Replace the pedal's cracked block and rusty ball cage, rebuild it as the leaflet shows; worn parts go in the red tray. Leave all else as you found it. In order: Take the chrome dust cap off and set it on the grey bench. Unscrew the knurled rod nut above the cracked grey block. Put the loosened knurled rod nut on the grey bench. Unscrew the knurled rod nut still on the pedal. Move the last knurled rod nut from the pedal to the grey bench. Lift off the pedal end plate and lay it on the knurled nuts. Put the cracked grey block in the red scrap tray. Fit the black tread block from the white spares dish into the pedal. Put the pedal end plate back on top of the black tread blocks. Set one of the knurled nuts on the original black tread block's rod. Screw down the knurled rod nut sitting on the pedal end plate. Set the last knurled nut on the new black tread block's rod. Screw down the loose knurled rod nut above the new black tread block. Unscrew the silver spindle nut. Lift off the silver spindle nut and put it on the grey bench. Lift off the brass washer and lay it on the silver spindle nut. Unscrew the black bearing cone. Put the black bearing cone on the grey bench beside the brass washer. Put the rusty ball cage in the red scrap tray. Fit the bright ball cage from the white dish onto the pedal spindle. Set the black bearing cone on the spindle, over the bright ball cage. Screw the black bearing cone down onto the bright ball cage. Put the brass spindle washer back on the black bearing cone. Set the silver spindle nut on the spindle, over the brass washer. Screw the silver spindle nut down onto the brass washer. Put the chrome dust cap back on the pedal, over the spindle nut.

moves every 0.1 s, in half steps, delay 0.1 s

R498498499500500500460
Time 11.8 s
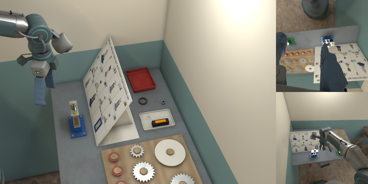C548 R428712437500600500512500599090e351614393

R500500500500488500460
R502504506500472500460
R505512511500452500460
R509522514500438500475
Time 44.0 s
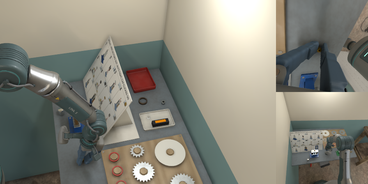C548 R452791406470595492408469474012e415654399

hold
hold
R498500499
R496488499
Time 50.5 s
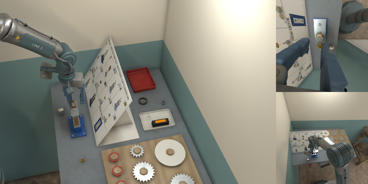C548 R438757458499600500400499502038e381630416

R493496525
R496498556
R504498547
R512498511
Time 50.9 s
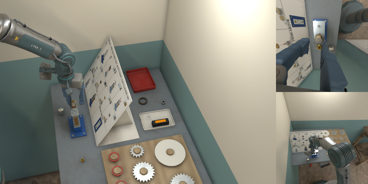C548 R438757462500600500400500502038e381631419

R510496464
R505496436
R499496444
R493496477
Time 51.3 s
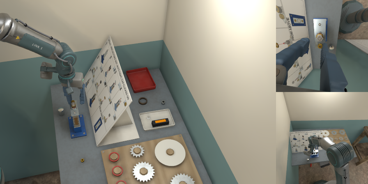C548 R438757458500600500400500502038e381630416

R493496525
R496496556
R504498547
R512498511
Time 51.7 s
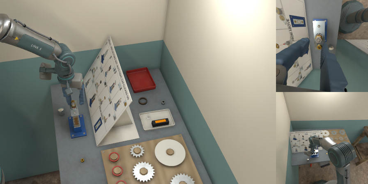C548 R438757461500600500400500502038e381630418

R510496464
R505496436
R501496443
R493498477
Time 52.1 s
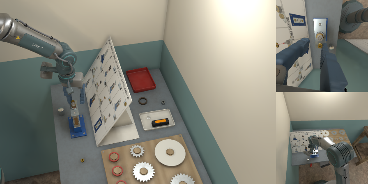C548 R438757457499600500400499502038e381629415

R493498525
R496498554
R503496545
R512496511
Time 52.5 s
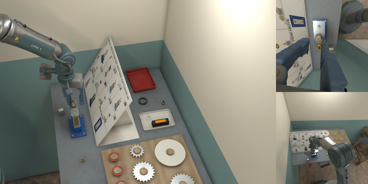C548 R438757462500600500400500502038e381631419

R510496465
R506496438
R500496446
R494496479
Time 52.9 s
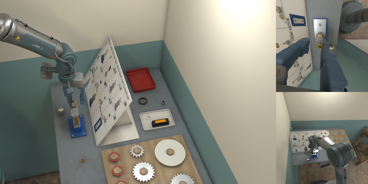C548 R438757456499600500400499502038e381629415

R492498528
R492498557
R495498545
hold
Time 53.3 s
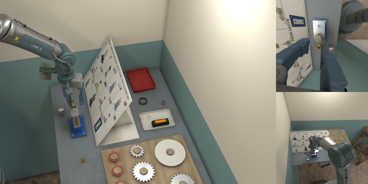C548 R438757461500600500400500502038e381630418

hold
hold
R508496498
R514496491
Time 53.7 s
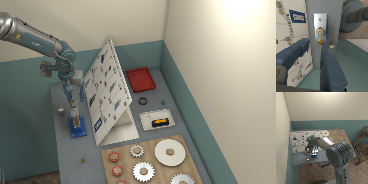C548 R438757463500600500400500502038e381630419

R512498463
R506498438
R501498448
R492498481
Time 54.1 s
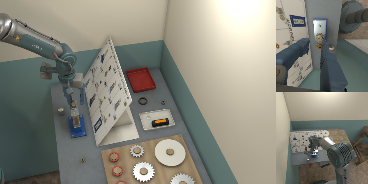C548 R438757456499600500400499502038e381629415

R492498530
R492496557
R495496545
hold
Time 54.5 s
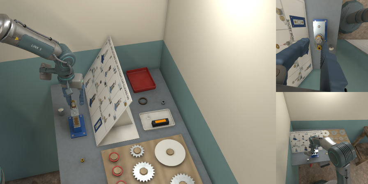C548 R438757462500600500400500502038e381630419

hold
R499496496
R498498499501500502493
R495496497502498512500
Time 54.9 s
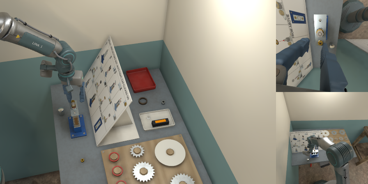C548 R438756462500600500400500502038e381630419

R493494492501498523481
R495492489501498531500
R495494489502496533500
R495496491501496531500
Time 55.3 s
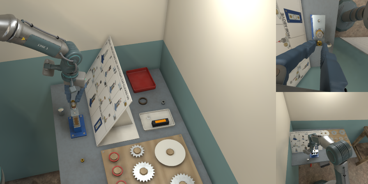C548 R437756461483599501401483501019e387634419

R496496493499496525500
R501494502500498515500
R504492507
R506494506
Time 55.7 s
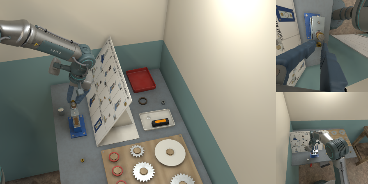C548 R437755461469595500405469498019e392638420

R504500499
R501506496
R500508492
R499510490
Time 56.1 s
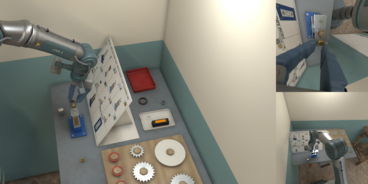C548 R438755462469595500405469498019e393639420

R497510490
R498510492
R498506494
R499504496
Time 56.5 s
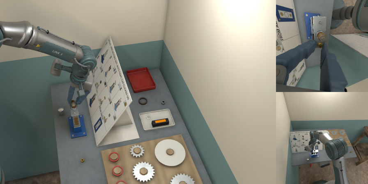C548 R438757461469595500405469498019e393639420

hold
R499502496499500498491
hold
hold
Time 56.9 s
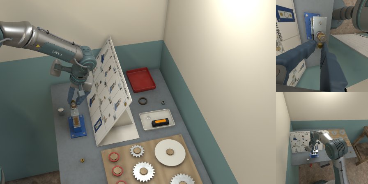C548 R437757461469595500405469498019e393639420

hold
R499502496500500500497
hold
R497500497500500500497
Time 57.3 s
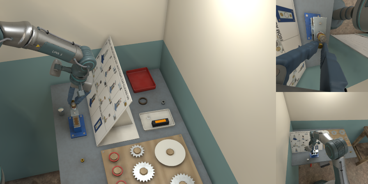C548 R438757461469595500405469498012e393639420

R497500497500500500497
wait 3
R497498497
hold
R497496497
hold
hold
R499494496
hold
R499490496
R497486497
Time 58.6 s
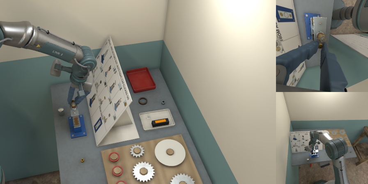C548 R438757460469595500405469498012e393639420

R497478497
R499470498
R501452491
R504438478500496500500
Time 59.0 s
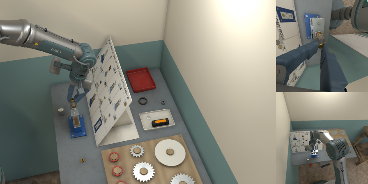C548 R438751460469595500405469498011e391637418

R511446446500490500500
R519470419500484500500
R522506403500484500500
R522534403500482500500
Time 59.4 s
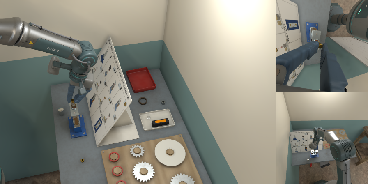C548 R441744448469595498405469491011e389633413

R519558413498484501500
R517570419498484501500
R514578431498486499500
R512584438499488498500
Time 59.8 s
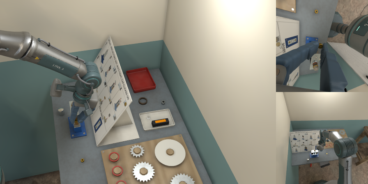C548 R446759429469595494407469479011e397637407

R509590449499492498500
R506592458499494498500
R504586472499494498500
R501574483
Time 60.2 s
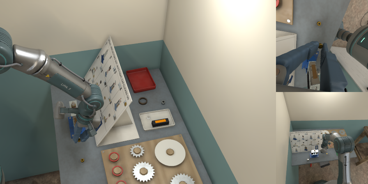C548 R448778421470595493408469475011e407646406

R501558491
R498546494
R499532496
R498524499
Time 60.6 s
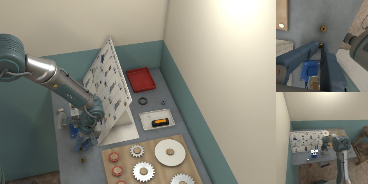C548 R448789420470595492408469474011e412652407

R499512498
R498508499500500500506
hold
hold
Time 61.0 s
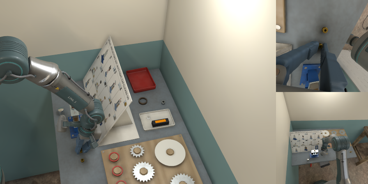C548 R448791420470595492409469474015e413654407

hold
R500498500
R498488499
R496478499
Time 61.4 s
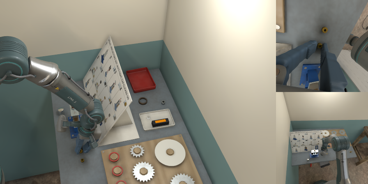C548 R448791420470595492408469474017e413654407

R495480497
hold
hold
hold
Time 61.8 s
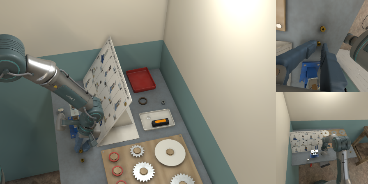C548 R448788420470595492408469474017e411652407

R498466501500500500520
R497432503
R496404507501500498500
R491398513501500496500
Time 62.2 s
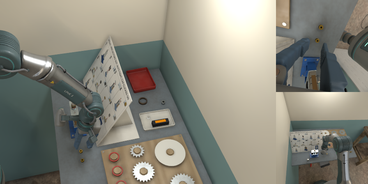C548 R448777420471595492408470474037e406645406

R491396524501500496500
R486398536502500493500
R482408550503500491500
R476420564503500489500
